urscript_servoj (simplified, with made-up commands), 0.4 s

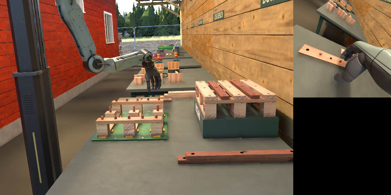R joints -28 12 87 21 -68 -37, 535 332 108, 1 -1 -100, 47 88 0, 67, tips 20 13 149, 27 99 150, 5 99 150, -17 100 145. Torso joints 817. Base. Camera 331 -1460 459, 9 97 -22, 99 -10 -5
servoj([-0.4805, 0.2139, 1.5148, 0.3652, -1.1952, -0.6431])
rq_move(107)
set_thumb([0.020, 0.013, 0.149])
set_index([0.027, 0.099, 0.150])
set_middle([0.005, 0.099, 0.150])
set_ring([-0.017, 0.100, 0.145])
set_torso([0.817])
set_base([0.000, 0.000, 0.0000])

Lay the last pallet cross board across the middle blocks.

servoj([-0.5429, 0.3372, 1.2663, 0.4903, -1.1672, -0.9069])
set_thumb([0.020, 0.013, 0.148])
set_index([0.027, 0.098, 0.150])
set_ring([-0.016, 0.100, 0.145])
set_base([0.000, 0.000, 0.0001])
